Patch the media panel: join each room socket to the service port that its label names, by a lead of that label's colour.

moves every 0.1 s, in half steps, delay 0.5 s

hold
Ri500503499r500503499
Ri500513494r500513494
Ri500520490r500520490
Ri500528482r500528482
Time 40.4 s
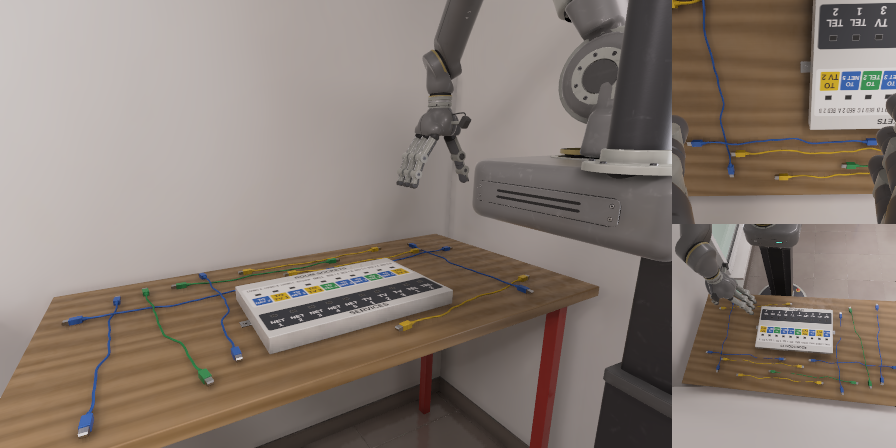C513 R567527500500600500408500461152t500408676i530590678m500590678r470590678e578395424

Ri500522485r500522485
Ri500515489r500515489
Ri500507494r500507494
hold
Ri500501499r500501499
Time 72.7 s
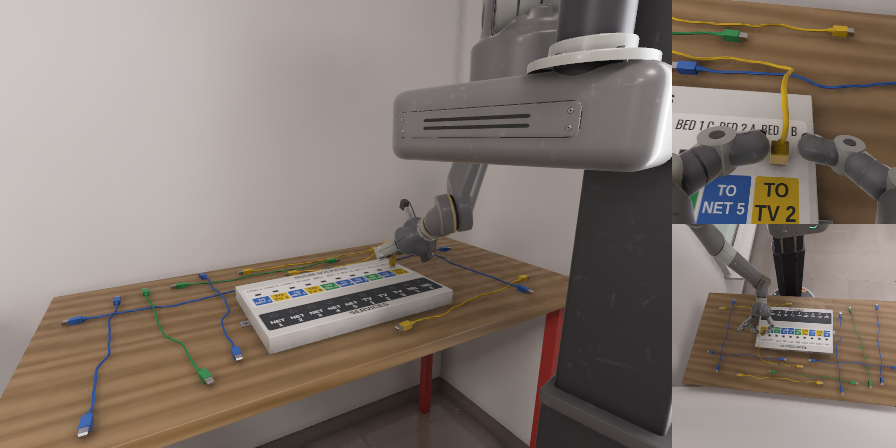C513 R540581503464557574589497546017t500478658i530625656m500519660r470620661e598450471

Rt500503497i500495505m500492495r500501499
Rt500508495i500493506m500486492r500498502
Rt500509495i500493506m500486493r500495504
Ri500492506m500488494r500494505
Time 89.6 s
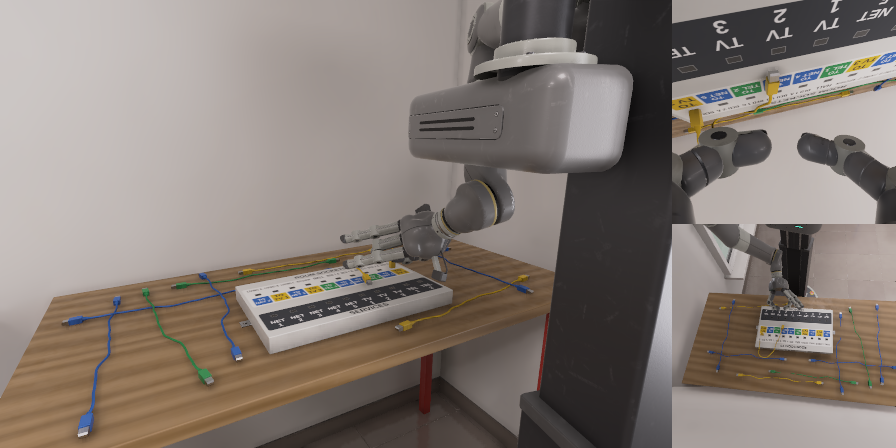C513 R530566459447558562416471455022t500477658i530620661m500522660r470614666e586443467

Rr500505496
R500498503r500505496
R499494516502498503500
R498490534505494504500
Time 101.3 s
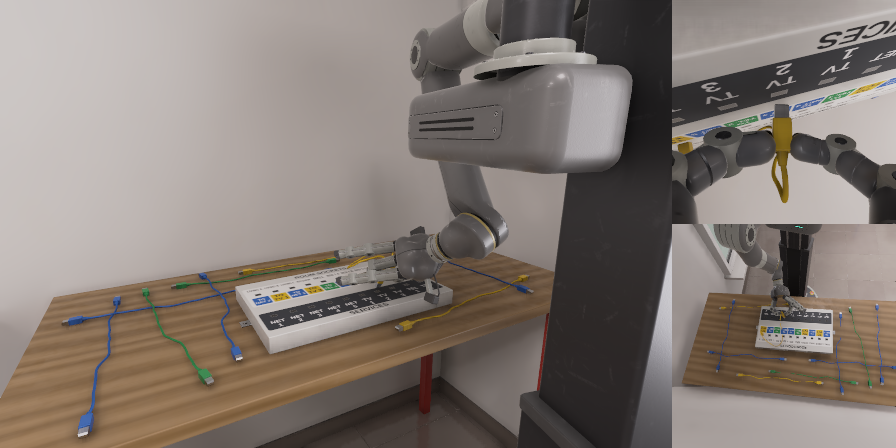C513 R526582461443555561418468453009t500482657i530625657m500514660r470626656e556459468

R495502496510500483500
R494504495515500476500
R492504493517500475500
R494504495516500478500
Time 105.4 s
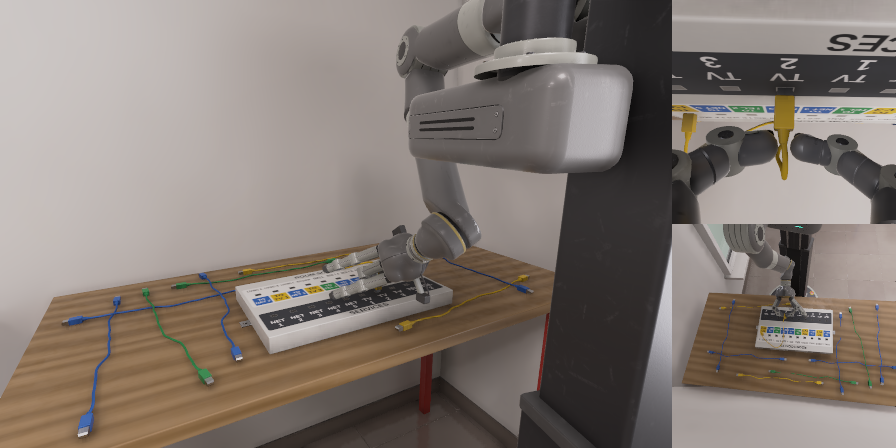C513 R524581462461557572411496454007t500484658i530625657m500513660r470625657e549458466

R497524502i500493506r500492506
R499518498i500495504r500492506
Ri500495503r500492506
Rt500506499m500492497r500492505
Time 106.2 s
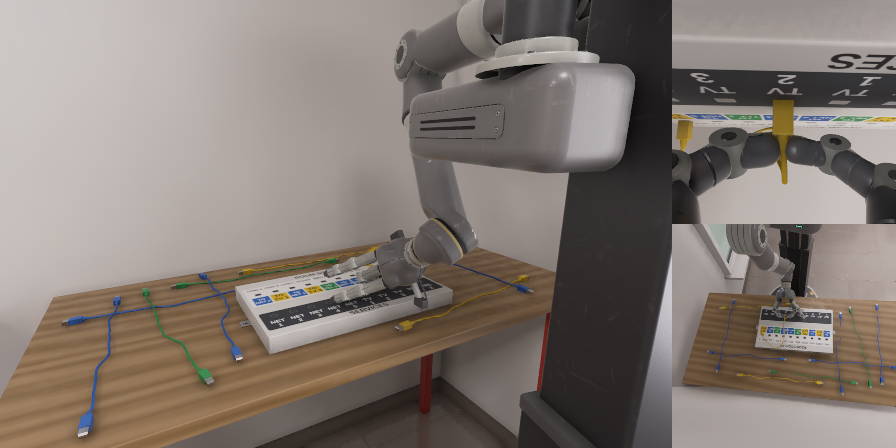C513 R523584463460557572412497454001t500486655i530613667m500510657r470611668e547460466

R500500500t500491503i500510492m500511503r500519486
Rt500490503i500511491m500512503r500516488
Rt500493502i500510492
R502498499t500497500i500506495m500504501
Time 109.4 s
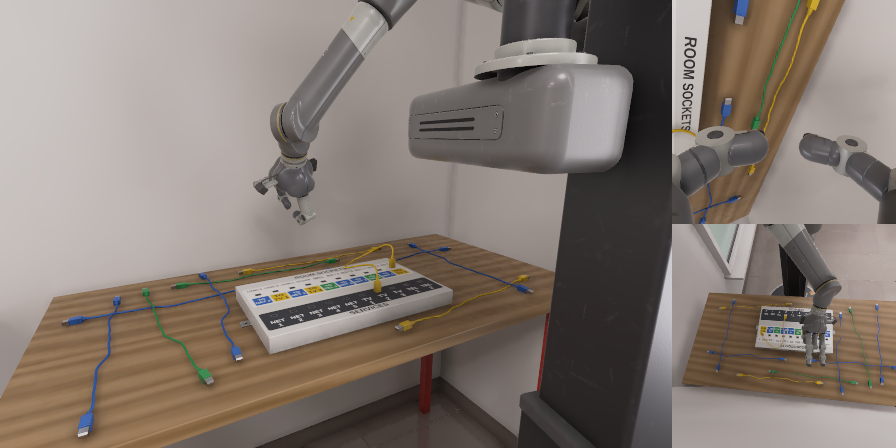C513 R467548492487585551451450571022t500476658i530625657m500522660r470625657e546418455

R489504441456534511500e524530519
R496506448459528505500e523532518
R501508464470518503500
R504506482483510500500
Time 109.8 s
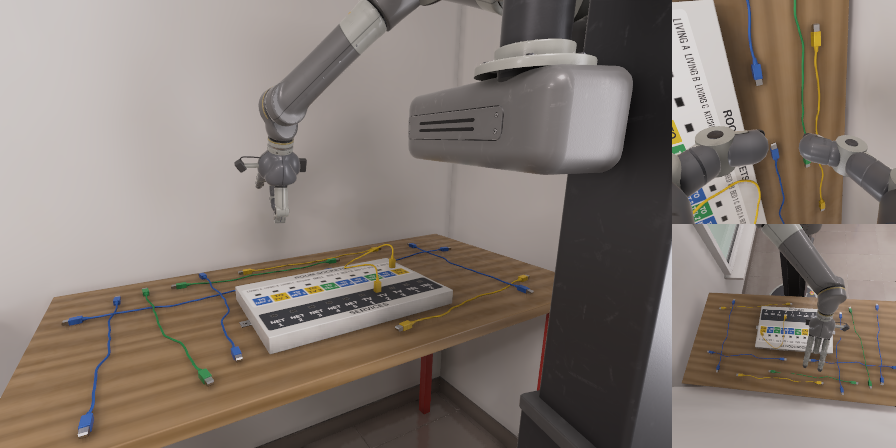C513 R461547484484594529481468593022t500476658i530625657m500522660r470625657e550422458

R504504495492504499500
hold
hold
R502500499500500500500
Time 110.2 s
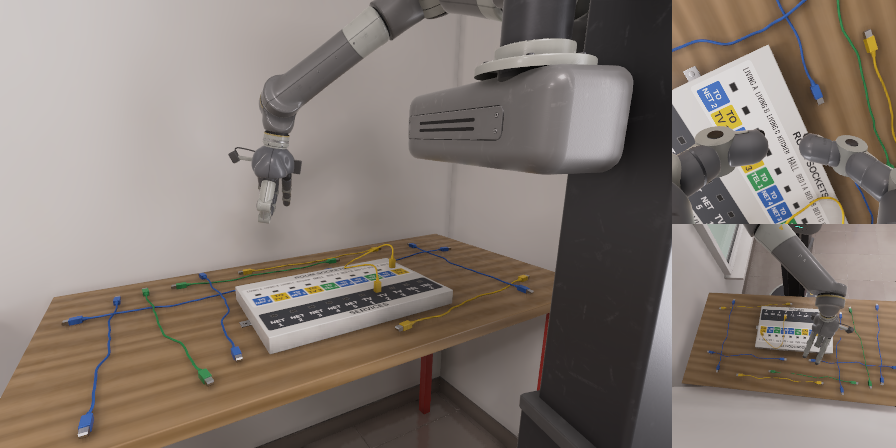C513 R459548472482598503504498600022t500476658i530625657m500522660r470625657e554428462

hold
B493500500
B481500500
B468500500
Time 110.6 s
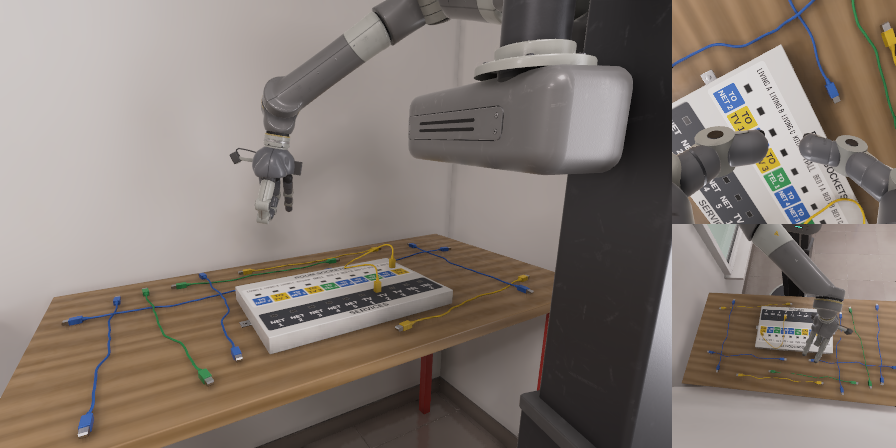C513 R459549472483598501505500600022t500476658i530625657m500522660r470625657e555429462

B457500500
B448500500
B441500500
B439500500
B439500500
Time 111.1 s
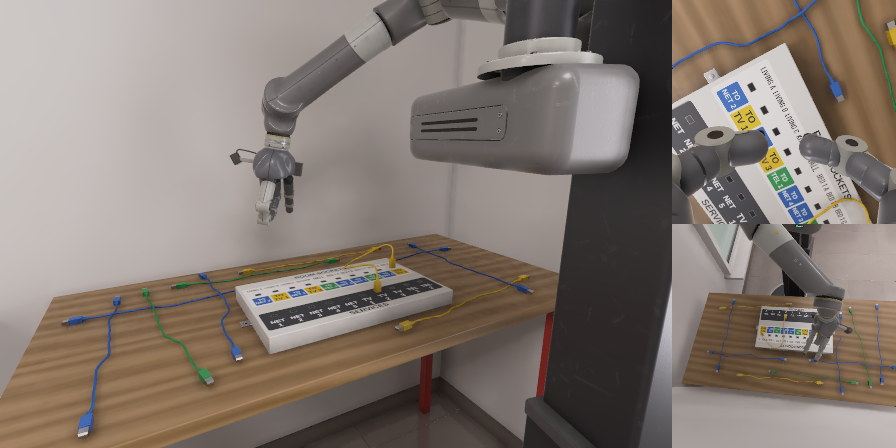C513 R461549465483598500505500600022t500476658i530625657m500522660r470625657e557429455

B442500500
B448500500
B457500500
B468500500
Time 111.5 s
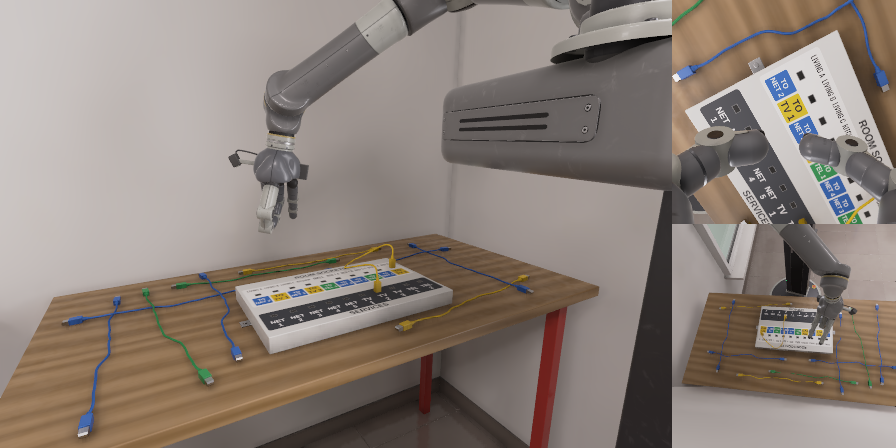C513 R467549440483598501505500600022t500476658i530625657m500522660r470625657e563429431

B481500500
B493500502
B500500512
B501500529
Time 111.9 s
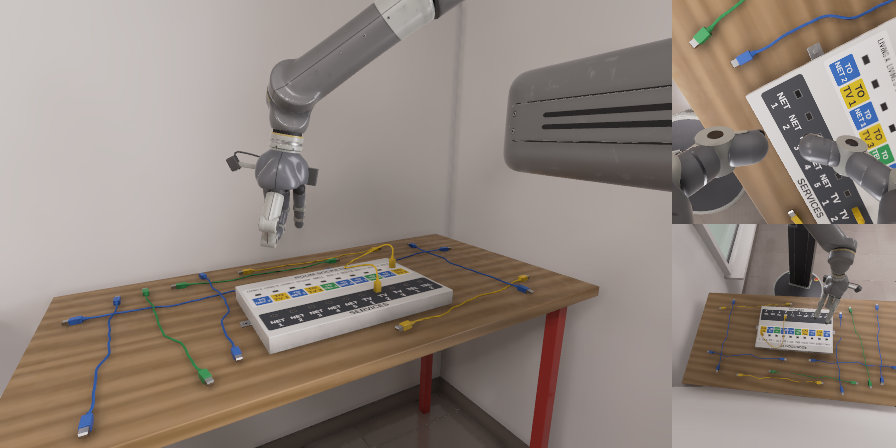C513 R472548418483598501505500600022t500476658i530625657m500522660r470625657e568429408

R496500495 B501500546
B500500558
R498500497 B500500563
R500500500 B500500562
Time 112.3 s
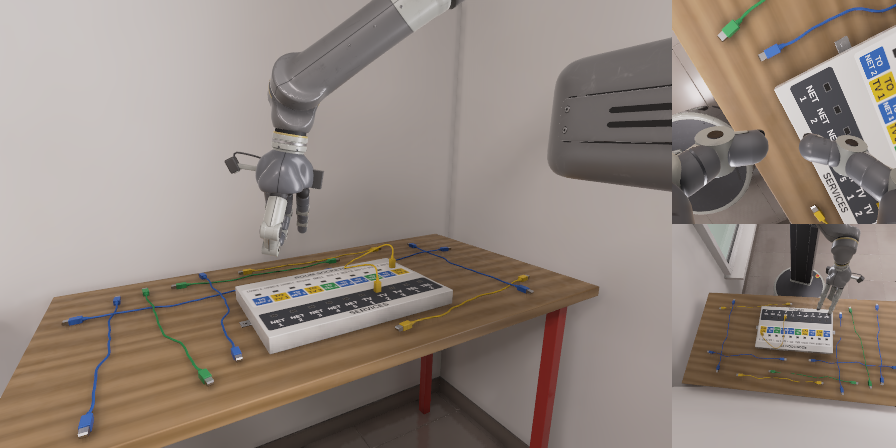C513 R473549413483598501504500600022t500476658i530625657m500522660r470625657e568429403

B500500555
B500500544
R501500502 B500500528
R502500503 B501500511
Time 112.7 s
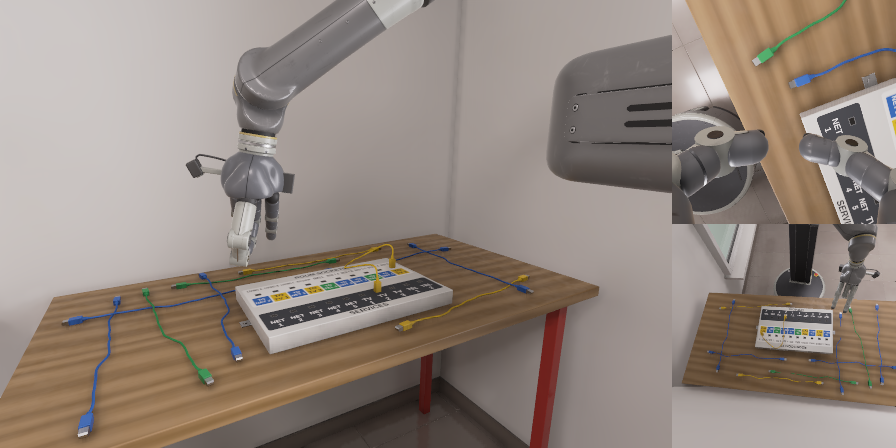C513 R455549391483598498487500599022t500476658i530625657m500522660r470625657e551429398

R502500506 B508500501
B520500498
R498502504 B533500499
B545500499
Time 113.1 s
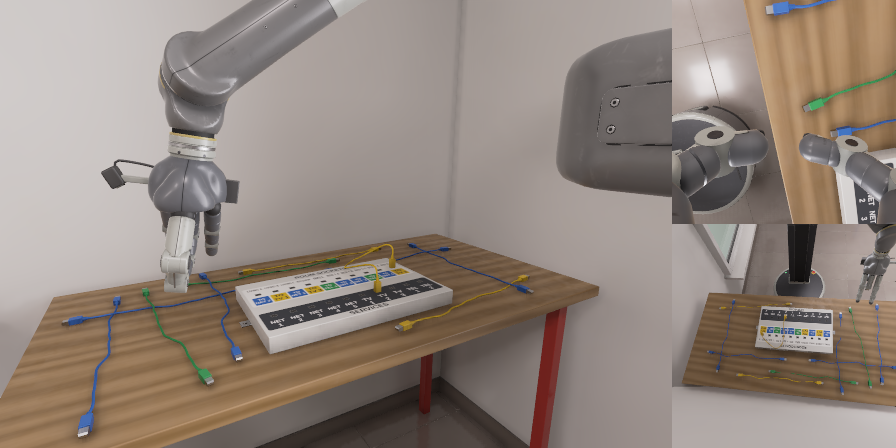C513 R443549371483599496474500596022t500476658i530625657m500522660r470625657e537429392

B554500499
B559500499
B561500500
B561500500
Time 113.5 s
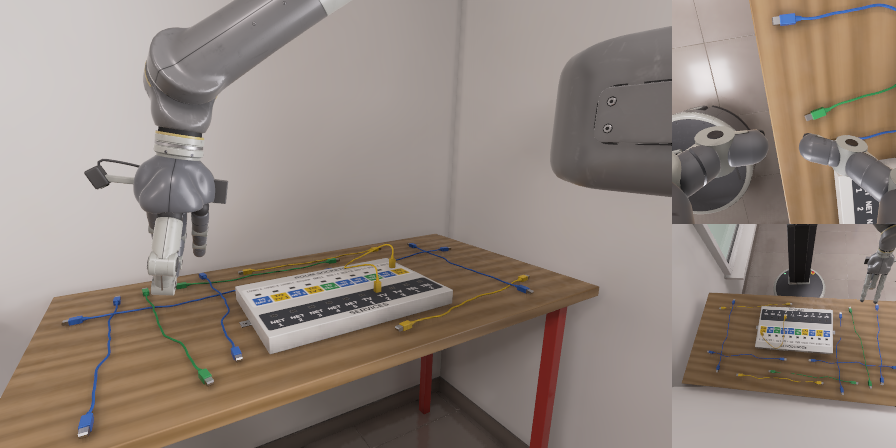C513 R441548376483598496474499596022t500476658i530625657m500522660r470625657e533429399

B557500500
B551500499
B541500499
B530500500
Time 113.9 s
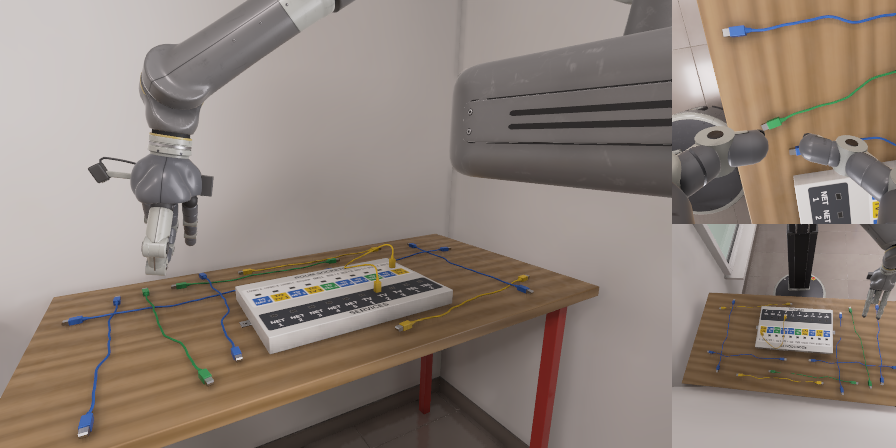C513 R428549397483598496474500597022t500476658i530625657m500522660r470625657e520429420

B516500500
hold
hold
hold
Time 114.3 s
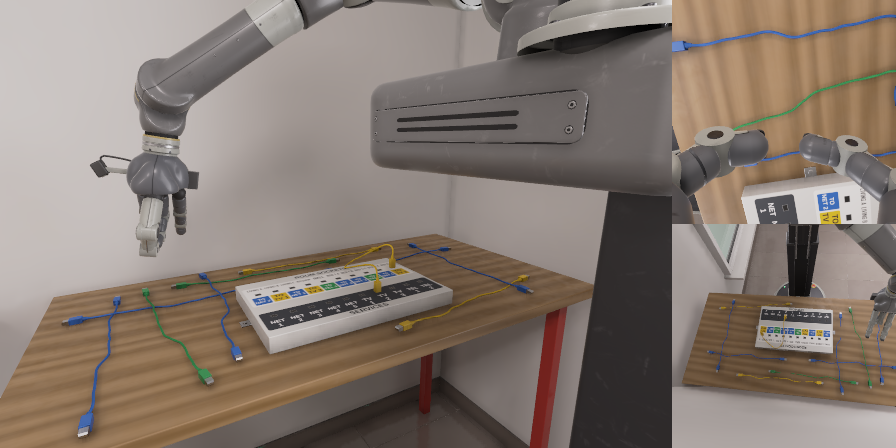C513 R414549420483598495474500597022t500476658i530625657m500522660r470625657e509429440

hold
hold
hold
hold
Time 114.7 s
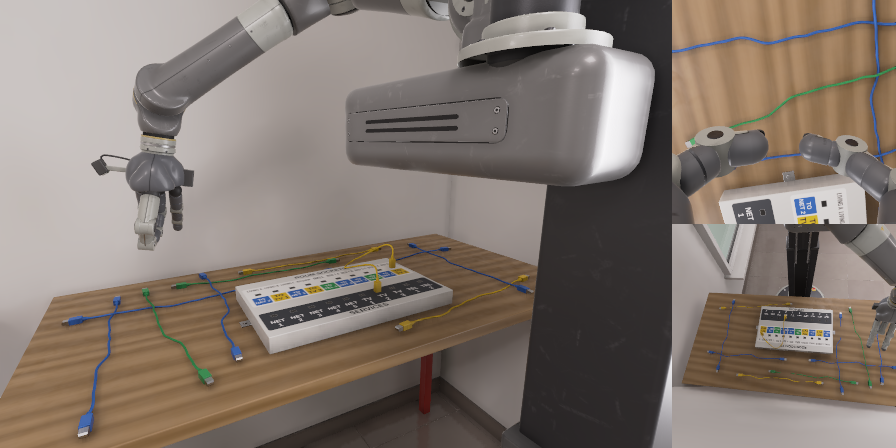C513 R413549423483598495474500597022t500476658i530625657m500522660r470625657e507429443

R499502508508500501500
R500502520517498503500
R498502534530494503500
R497504550541490505500
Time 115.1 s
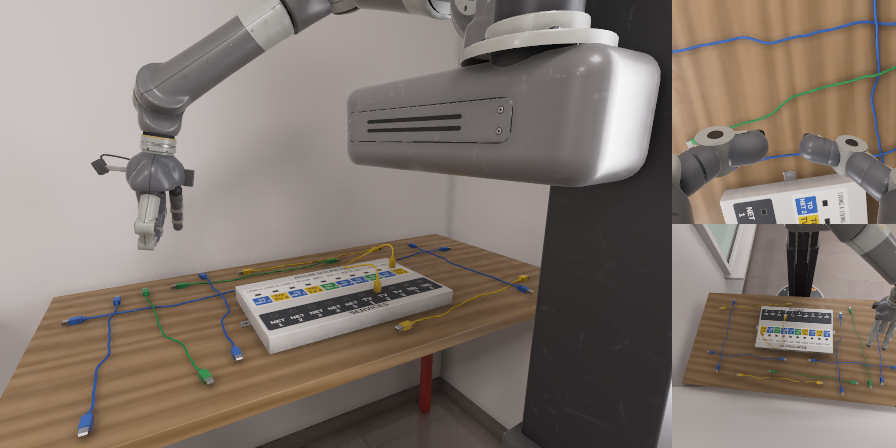C513 R413549423483598495474500597022t500476658i530625657m500522660r470625657e507429443

R495506561545488507500
R494508566546486508500
R495508571545484507500e472494476
R493508575545482507500e478508487
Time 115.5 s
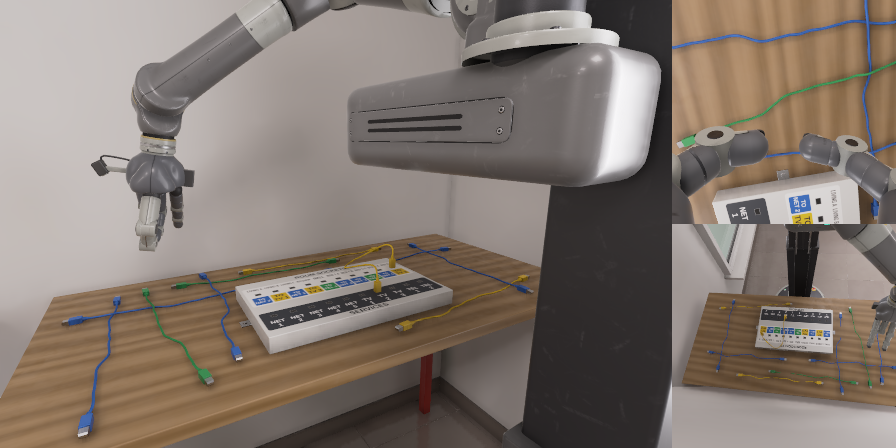C513 R412549426482598504473491596022t500476658i530625657m500522660r470625657e504425440

R493512578545478504500e483518497
R494512579544474502500
R493514582541470502500
R495516584542466499500
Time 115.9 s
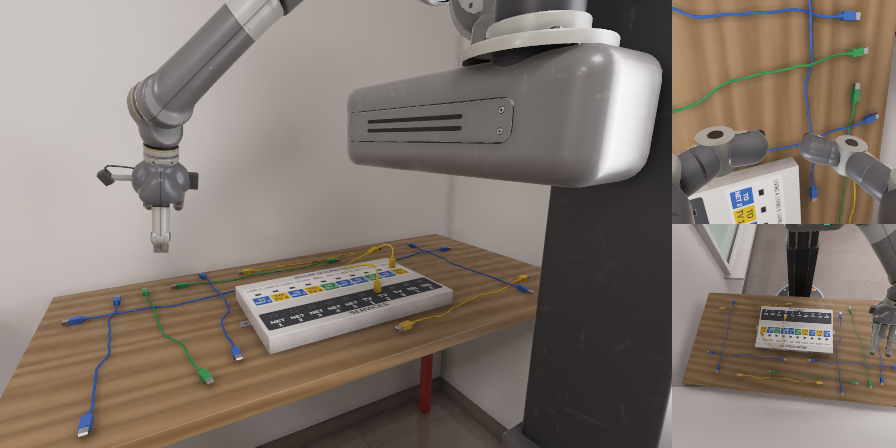C513 R411551442475590537464456582022t500476658i530625657m500522660r470625657e498420433

R496518585539462496500e510542527
R493518585537458493500e519544533
R493520582534456489500
R495522578532454486500
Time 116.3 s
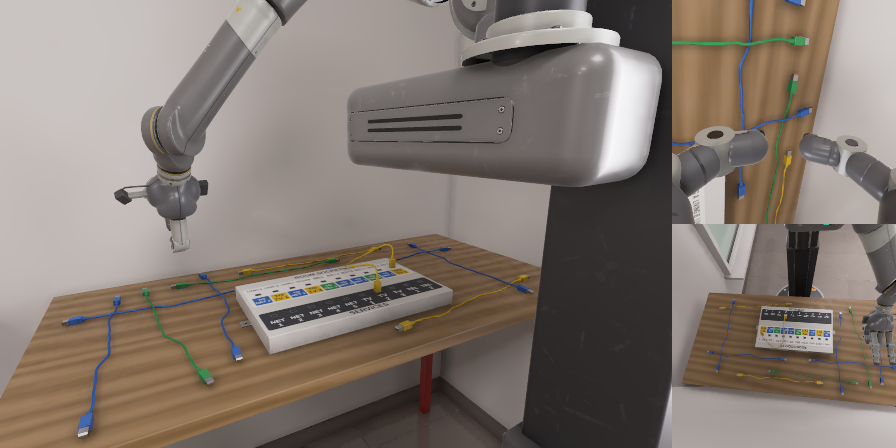C513 R409553458465576555453435560022t500476658i530625657m500522660r470625657e495425433

R496524575529452481500
R496528572525452477500
R496530568521450472500
R495534561519450469500
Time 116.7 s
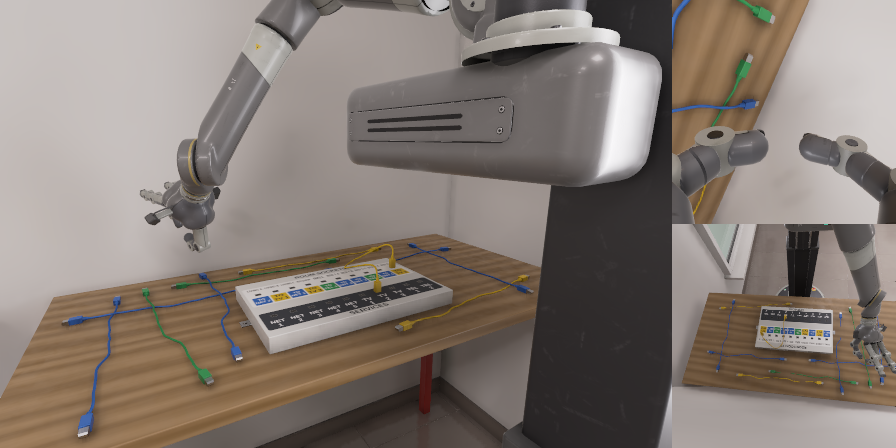C513 R407556476451561562437426523022t500476658i530625657m500522660r470625657e498433439

R496540552518450464500
R498546544516452461500
R496554535515454459500
R494560529513458460500
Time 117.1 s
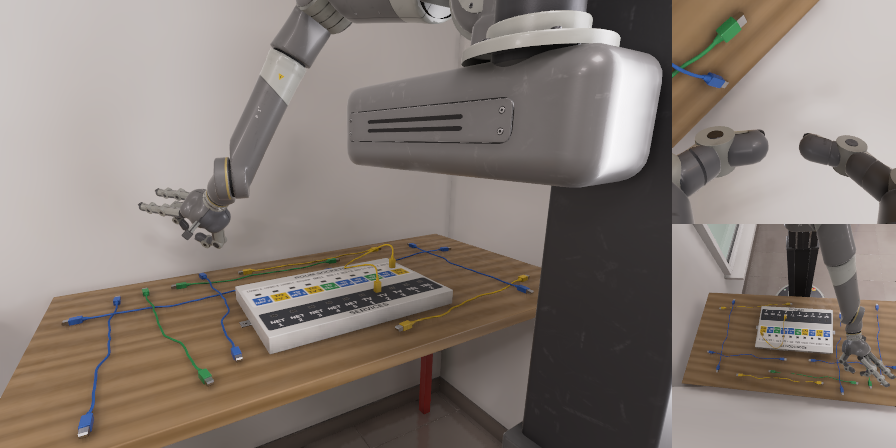C513 R405563493438559552424439479022t500476658i530625657m500522660r470625657e500439442

R497566520511462464500
R498564511509468471500
R500550507505478479500
R501532504503488488500
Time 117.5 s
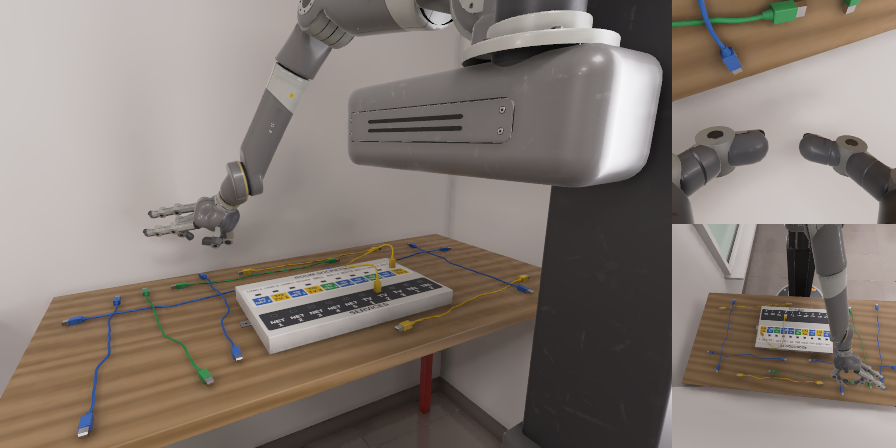C513 R404573503440571538424466444022t500476658i530625657m500522660r470625657e498448443

R500516500502494496500
hold
hold
hold
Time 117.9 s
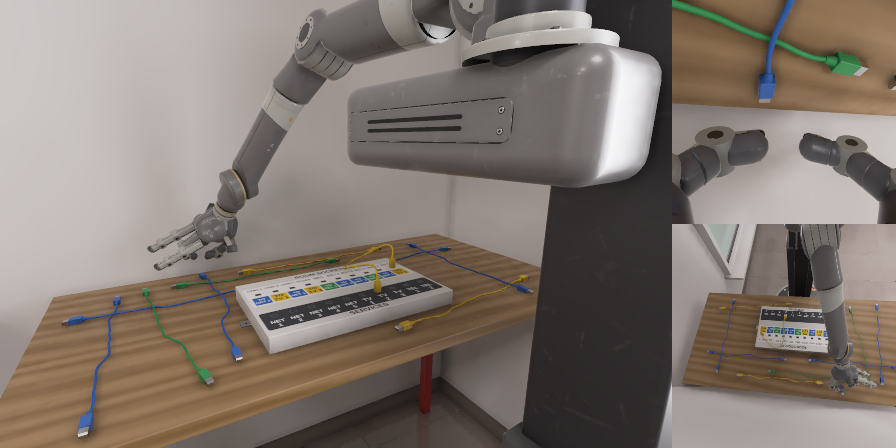C513 R404586506449580530434486426022t500476658i530625657m500522660r470625657e497463444

R500510497500512500500
R500522497500522500500
R499524498500522500500
R498522501502516499500
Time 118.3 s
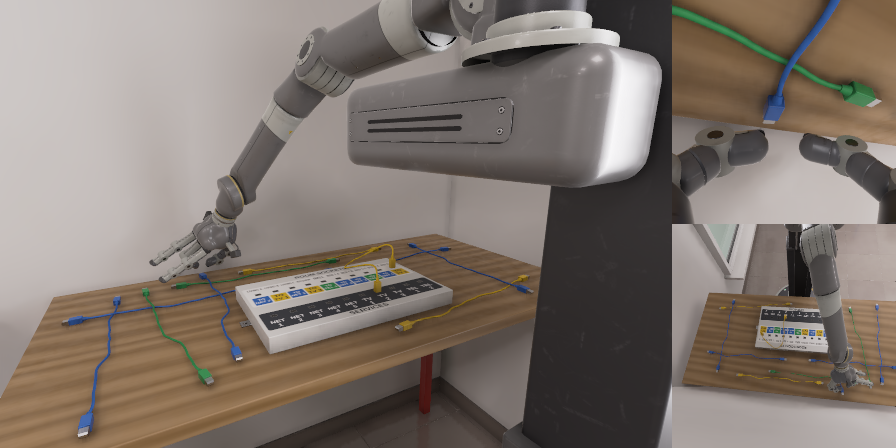C513 R404589506450582529437489423022t500476658i530625657m500522660r470625657e498466444

R501522502
R502522499
R500518500500500500500
R499516498
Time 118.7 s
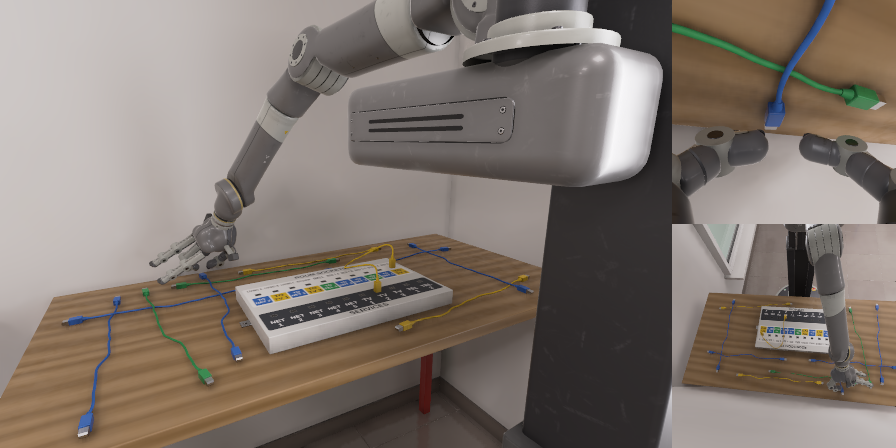C513 R404592505453582533430488430022t500476658i530625657m500522660r470625657e491466438

R500510500
hold
hold
R502502499t500504501m500495500
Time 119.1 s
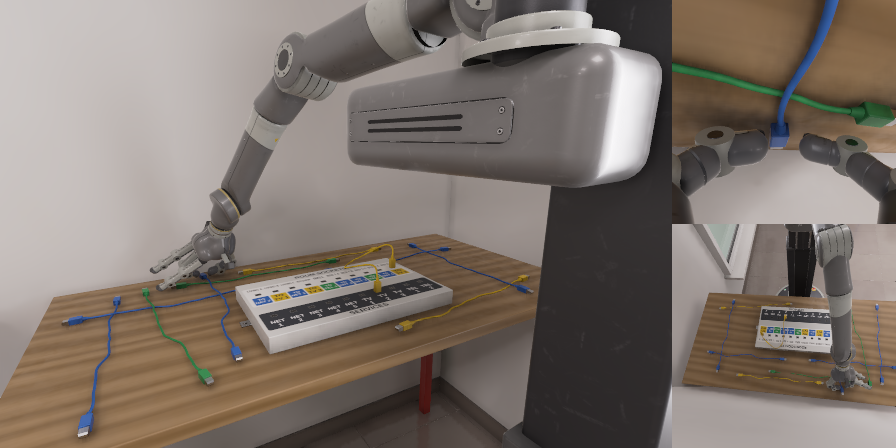C513 R404597506455582536426489433022t500476658i530625657m500522660r470625657e488470436

R502500499
Rt500504501m500495500
R499500498t500504500m500495500
Rt500503500m500495500
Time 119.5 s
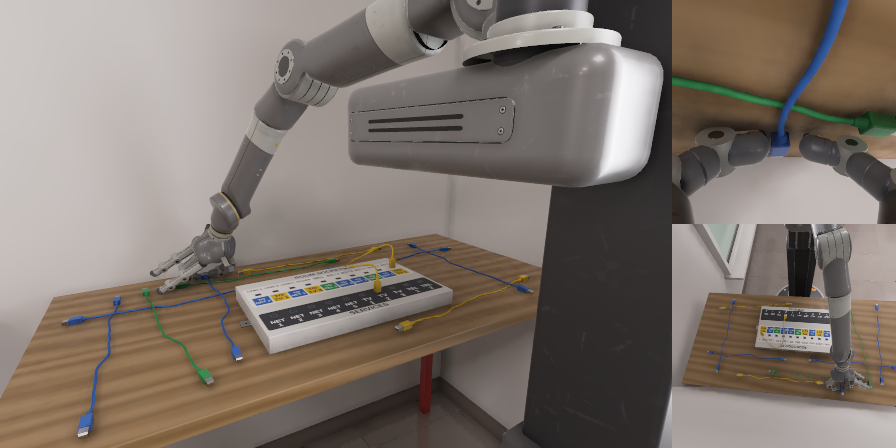C513 R404598506455582536426489433022t500477657i530625657m500522660r470625657e488472436

Rt500499500m500495500
Rt500502498i500499501m500495497r500499501
Rt500508494i500496503m500485490r500494505
R501496502t500511494i500491507m500484489r500493506
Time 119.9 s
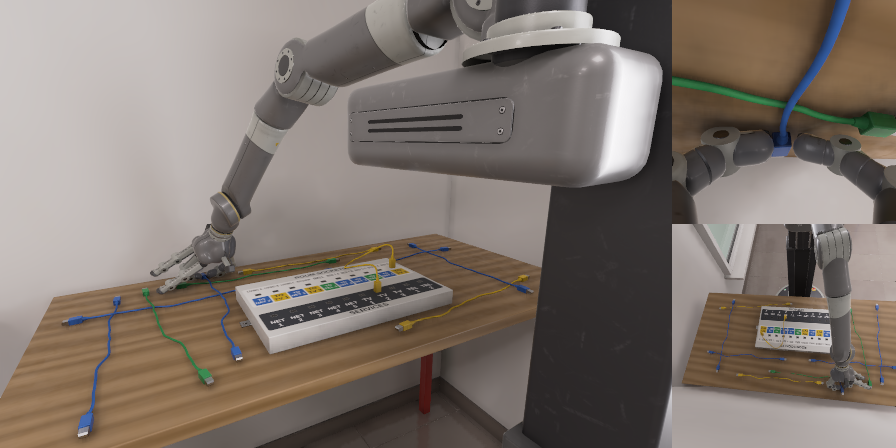C513 R404598506455582536426489433012t500481658i530625657m500516660r470625657e488471436

R501482502t500507496i500492507m500490494r500493506
R502460499498502501500t500508496i500492506m500489495r500492506
R506426495492512506500i500492506r500492506
R515400494484524512500i500492506r500492506
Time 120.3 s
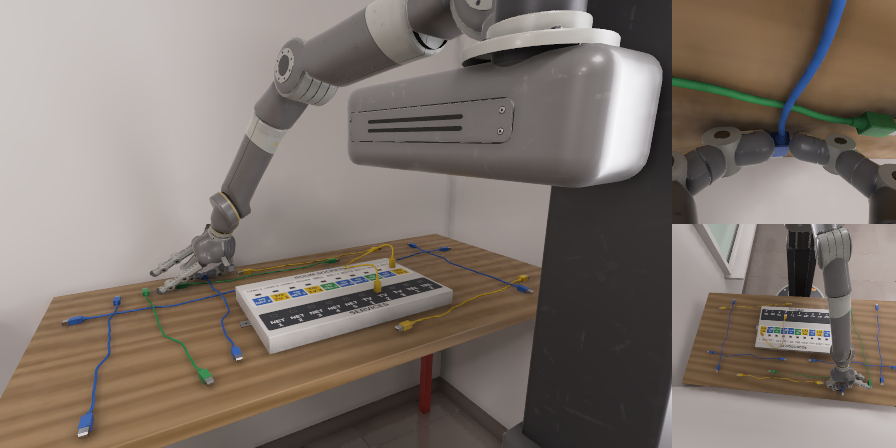C513 R404598506455582536426489433008t500481657i530622659m500513659r470622659e488471436

R526400488477538517500t500510496i500497502m500487494r500492505
R536418481471548521500t500511494m500484491r500492505
R541438477469552523500t500513493m500482490r500494504
R545454477469554523500t500514491i500499500m500479487r500493504
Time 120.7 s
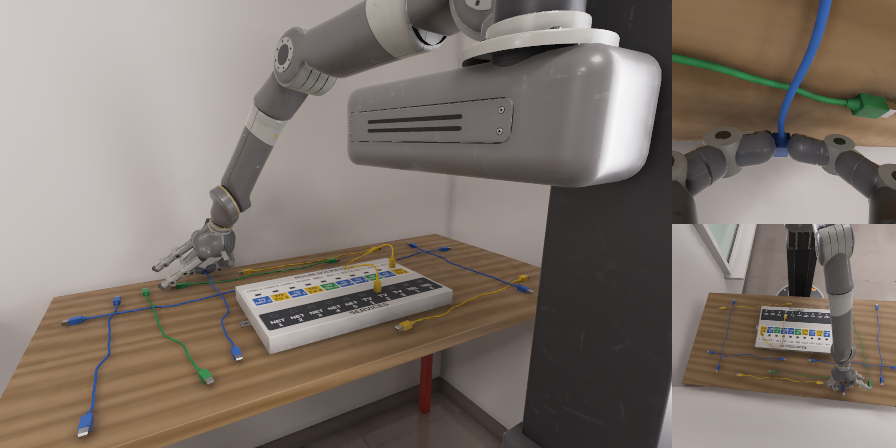C513 R405586505455582535423484439008t500481657i530609670m500513659r470613667e488461437

R548466474469554523500t500516490i500498501m500476485r500495502
R548474474469554523500t500517489i500496502m500474483r500498501
R547480473472554523500i500495503r500498501
R549484472472554523500t500519488i500495503m500473482r500496502e537464510
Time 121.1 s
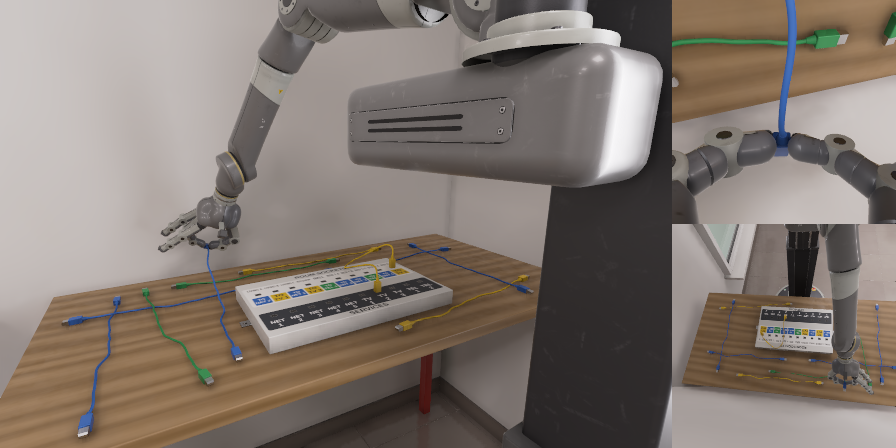C513 R411571502454581535412463469008t500482658i530608670m500513659r470605672e493439437

R550488470472554523500i500495502r500497501e544470515
R551490472475556523500e545476517
R552494469478556524500i500498501r500498501
R551494468478554524500i500496502r500497501
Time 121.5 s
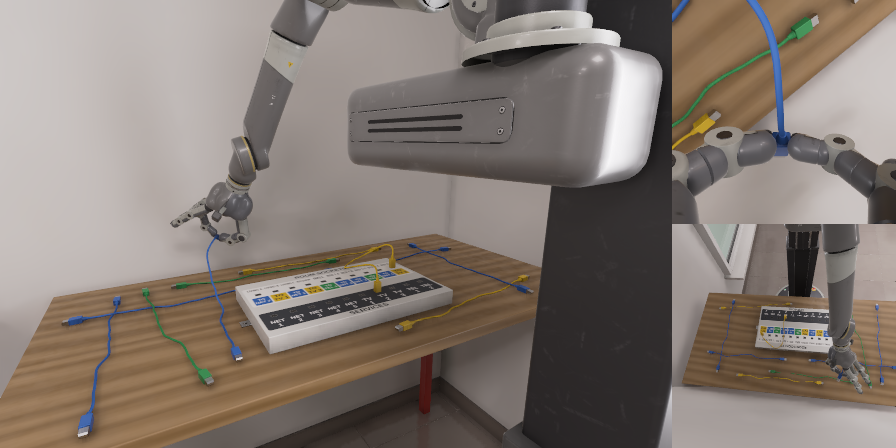C513 R422564496454581536417446516008t500482658i530604672m500513660r470601674e499427437

R551498468481554524500
R552500469482556526500
R551502468483558527500
R552502466485556526500
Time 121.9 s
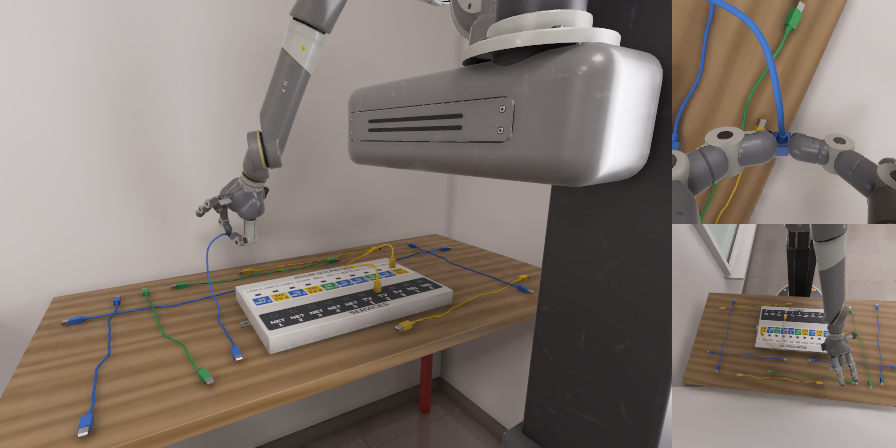C513 R433562489456580541445440558008t500482658i530599674m500513660r470597675e509421441

R552506466487554527500
R549508469490554527500e543536528
R546510468495552526500e535546527
R543510471497550527500
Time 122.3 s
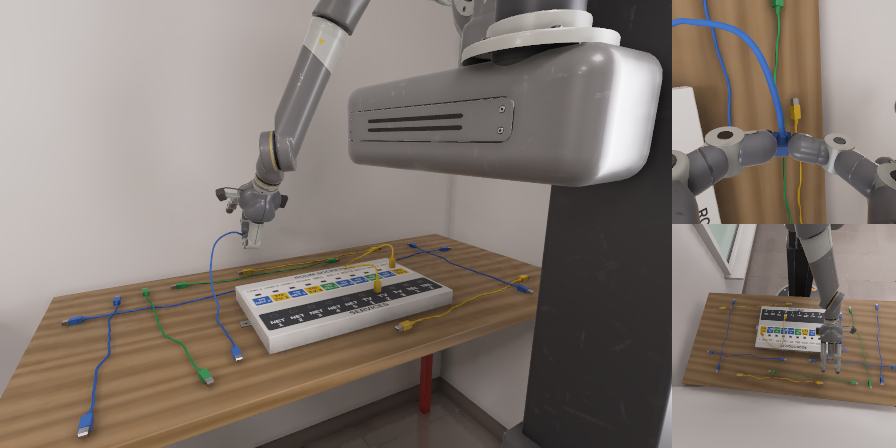C513 R446562481460577549494444583008t500482658i530596676m500513660r470594676e521421446

R539514471499548526500
R535518474502544526500
R535524477506542525500
R530528480508540524500e501582519
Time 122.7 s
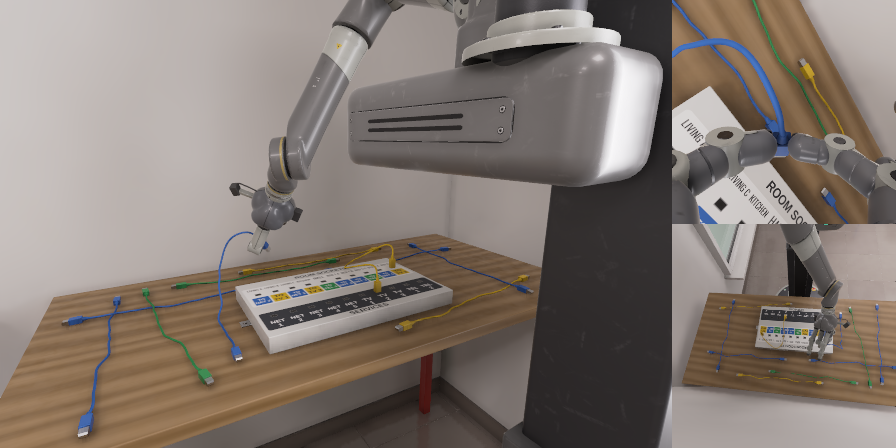C513 R457563475466573559538453580008t500482658i530596676m500513660r470594676e530428452

R521532482507534522500e497588512
R513534488507528520500e492586506
R508532491508520514500
R505524496506512508500t500517489i500498500m500475484
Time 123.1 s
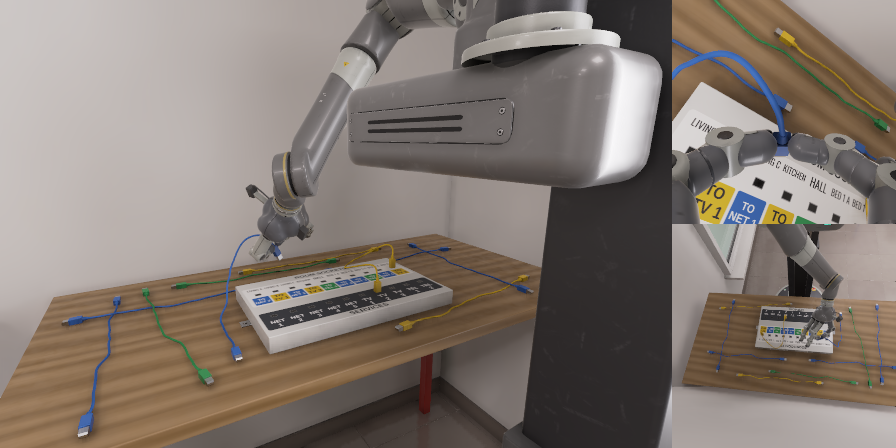C513 R465566470473567569567462563008t500482658i530596676m500513660r470594676e532441456

R502512499t500514491i500497501m500479488r500497501
R500502500501502502500t500511493i500495502m500485492r500494502
R500500500t500509495i500497501m500487494r500497501
Ri500499500r500501500
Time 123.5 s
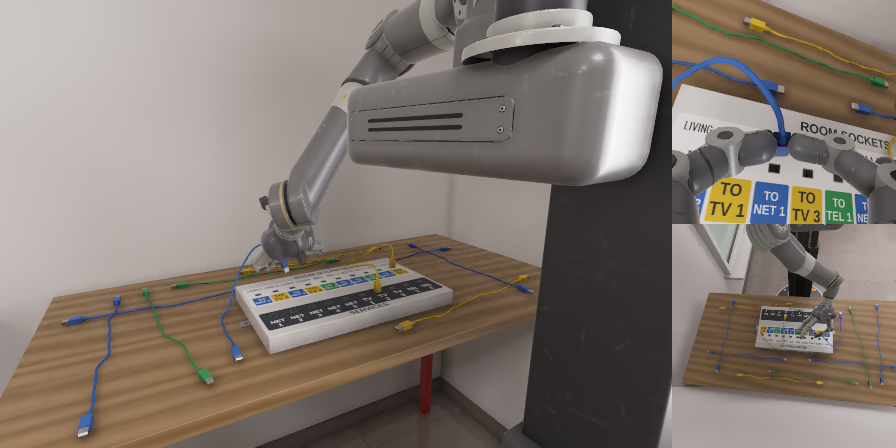C513 R468574467480560578585471544008t500482658i530596676m500513660r470594676e532458458

Rt500509494i500502499
hold
hold
Ri500502499m500486492r500501499
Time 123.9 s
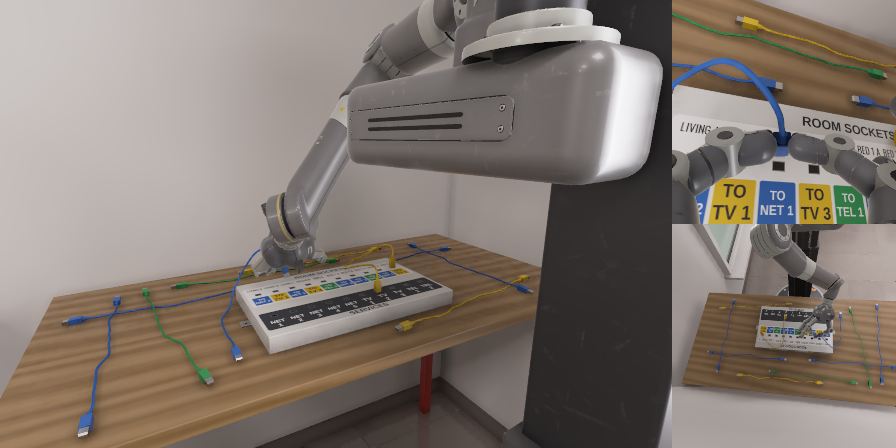C513 R469574467481559579586471542008t500482658i530591678m500513660r470590678e531461458

Ri500514493r500514493
Ri500517491r500517491
Ri500517491r500517491
Ri500516489r500516489
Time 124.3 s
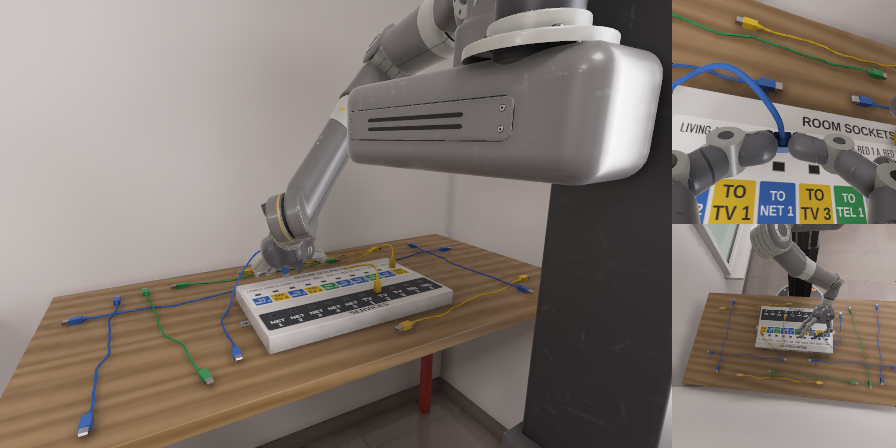C513 R469574467481559579586471542007t500483658i530593677m500513661r470593677e531461458

Ri500515488r500515488
Ri500514489r500514489
Ri500508493
Ri500505496
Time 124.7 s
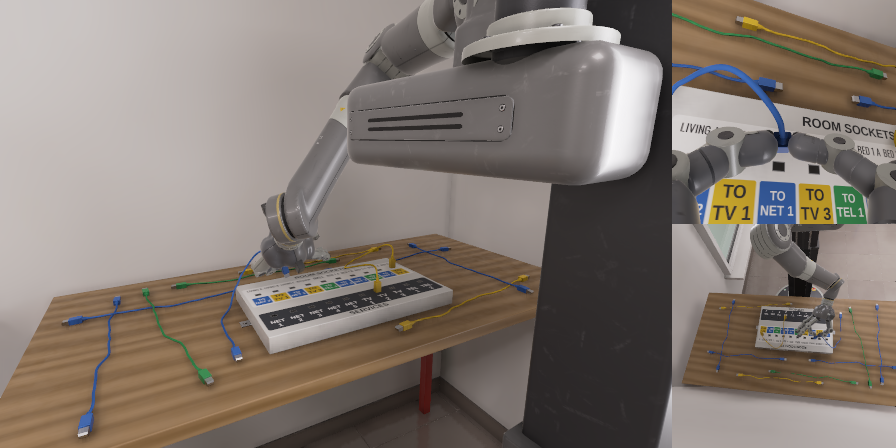C513 R469574467481559579586471542007t500483658i530608669m500513661r470608669e531461458

hold
hold
R508512497492506493500
R514522495484510489500
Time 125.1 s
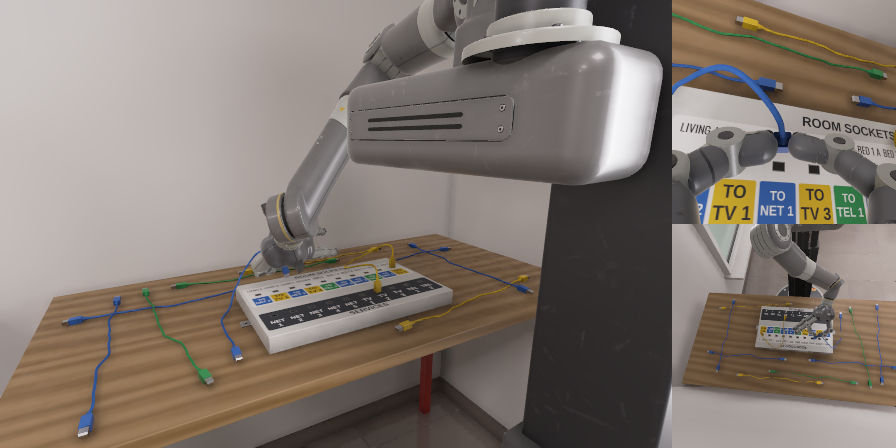C513 R469574467481559579586471542007t500483658i530626656m500513661r470626655e531461458

R512522496488508491500
R507518500
R503514500
R500510500
R500506500
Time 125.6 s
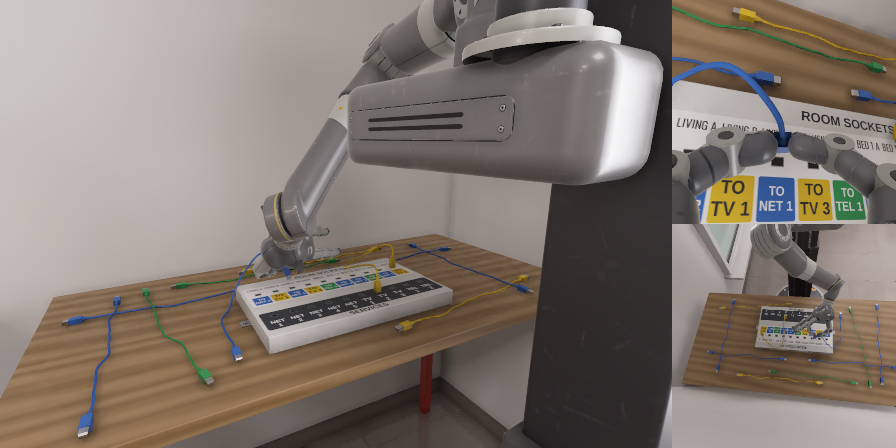C513 R470577466486564576586470541007t500483658i530627655m500513661r470626656e531460458

R499504498498500501500
R499504498496500505500
R503502500497500510500
R508502504494500519500
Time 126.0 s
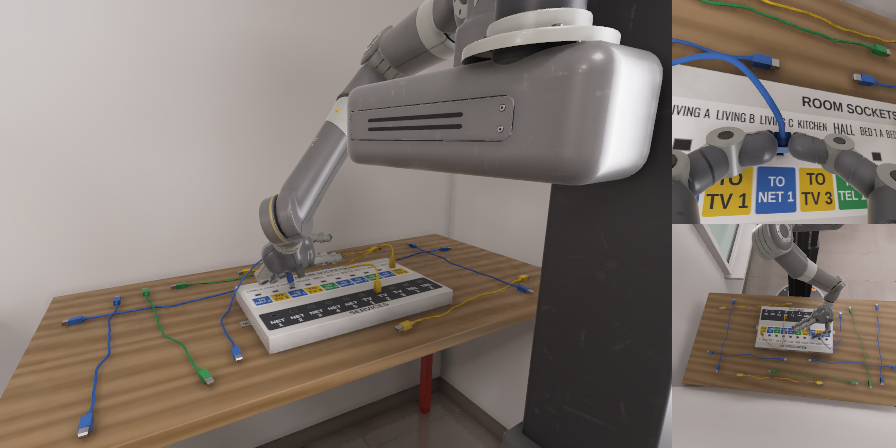C513 R471580466489565575586469540007t500483658i530627655m500513661r470626656e530462458

R511502504490500527500
R514502505489498528500
R512506503491498524500e565504507
R507506502494500515500e542508503
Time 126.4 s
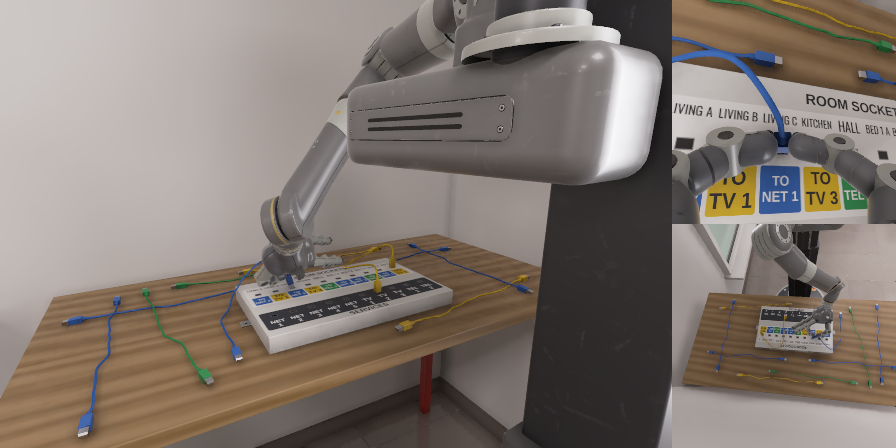C513 R471581466486566574587473540007t500483658i530627655m500513661r470626656e532462458

R503504500
hold
hold
R501504502500500503500
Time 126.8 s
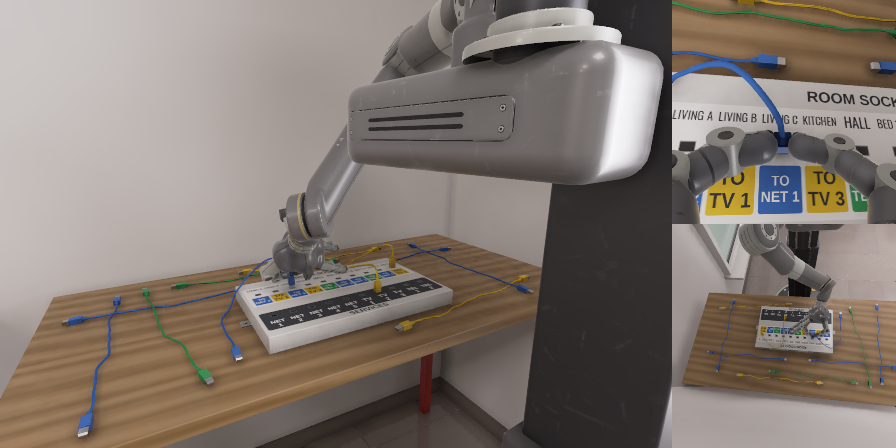C513 R473582467473567569591493542007t500483658i530627655m500513661r470626656e545462460

R501506504499500506500
R499508506500500503500
R498512504502500499500
R498514504500500497500
